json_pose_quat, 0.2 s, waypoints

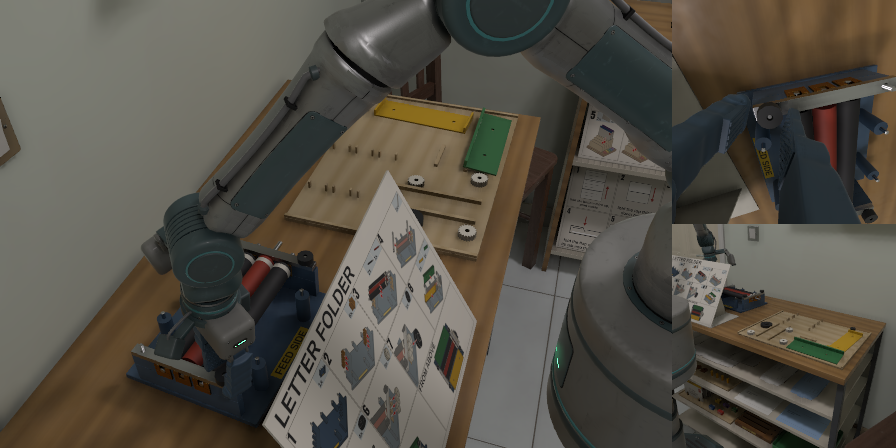R 591 263 104, 14 -9 -99, 86 -48 16, 34. Base. Camera 228 718 816, 29 -70 -65, -93 -36 -3
{"arm": {"position": [0.591, 0.263, 0.104], "rotation": [0.072, 0.860, 0.504, 0.037], "gripper": 0.034}, "base": [0.000, 0.000, 0.000]}

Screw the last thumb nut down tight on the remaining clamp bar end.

{"arm": {"position": [0.592, 0.262, 0.119]}}
